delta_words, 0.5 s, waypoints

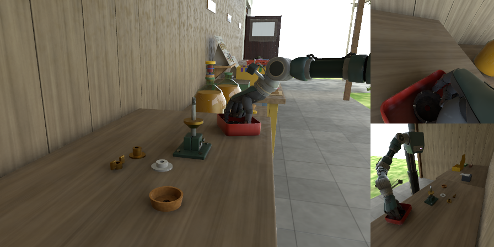R 162 251 906, -24 95 -17, -58 0 81, 48, tips 15 3 124, 15 89 125, 7 43 72, -10 41 63, -22 40 56. Camera 269, 0 26 96, 100 -1 0

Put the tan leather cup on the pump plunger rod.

R left 11 up 80 near 28 cw 1 close 1t500501501i500500500m500500501r500500503l501500503
